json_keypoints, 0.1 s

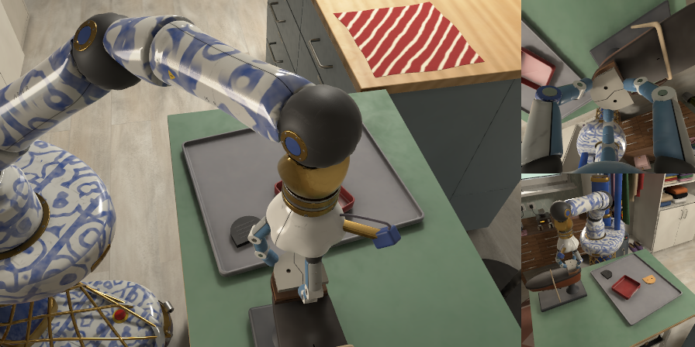R 600 53 194, 0 0 -100, -43 -90 0, 52, tips 0 -34 146, 28 17 146, -31 18 146. Camera 667 -251 741, -25 60 -76, 92 40 2
{"arm": {"points": [599.5, 52.3, 314.3, 615.5, 85.1, 194.5, 584.4, 20.0, 194.2], "thumb": [0.0, -33.7, 146.3], "index": [28.3, 16.9, 146.4], "middle": [-30.6, 18.2, 146.3]}}

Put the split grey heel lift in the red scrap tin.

{"arm": {"points": [595.3, 74.4, 324.5, 607.9, 100.7, 204.7, 584.0, 48.6, 204.4], "thumb": [0.0, -19.4, 141.7], "index": [12.6, 7.5, 140.2], "middle": [-12.9, 7.6, 139.6]}}
